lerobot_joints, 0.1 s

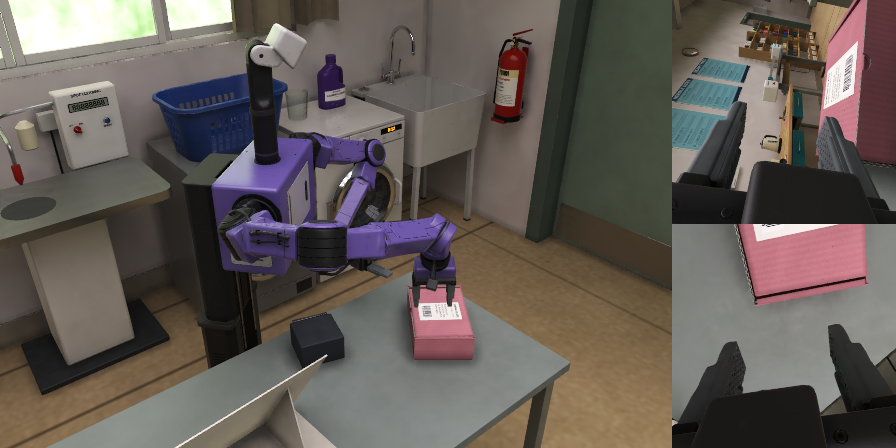R joints 116 39 58 104 -47 -76 -25, 496 -130 1011, 0 14 -99, 98 18 3, 70. L joints 69 54 42 137 139 -93 55, 353 87 963, 87 -49 0, 0 0 -100, 60. Torso joints 810. Base. Camera 533 -1328 1889, -20 85 -49, 98 21 -3
{"right_j1.pos": 115.7, "right_j2.pos": 39.2, "right_j3.pos": 58.0, "right_j4.pos": 103.5, "right_j5.pos": -47.0, "right_j6.pos": -76.3, "right_j7.pos": -24.8, "right_grip.pos": 75, "left_j1.pos": 69.3, "left_j2.pos": 53.8, "left_j3.pos": 41.7, "left_j4.pos": 137.2, "left_j5.pos": 139.0, "left_j6.pos": -93.0, "left_j7.pos": 55.0, "left_grip.pos": 64, "t1.pos": 810.0, "forward.pos": 0.0, "left.pos": 0.0, "turn_left.pos": 0.0}

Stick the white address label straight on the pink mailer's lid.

{"done": true}
